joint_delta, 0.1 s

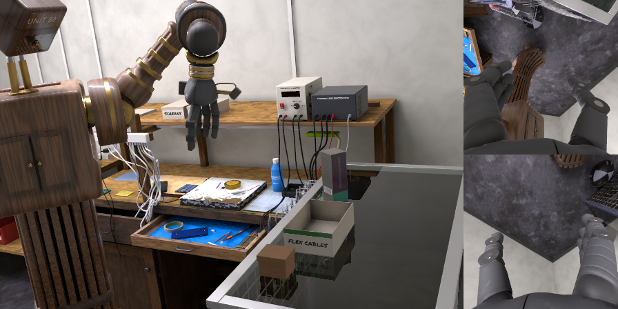R joints -3 147 115 -36 67 104, 435 -370 279, 0 0 -100, 0 100 0, 126, tips 0 -75 145, 23 74 147, 0 74 147, -23 74 147. L joints 0 133 109 -39 81 -20, 412 408 284, -10 -14 -98, 85 -53 0, 93, tips 0 56 145, 23 -54 147, 0 -54 147, -23 -54 147. Torso joints 831. Camera 1557 166 561, -93 26 -27, 30 95 -11

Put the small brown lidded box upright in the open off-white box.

R500501500501500500500 L428505436526459572502t500501499i500499500m500499500r500499500
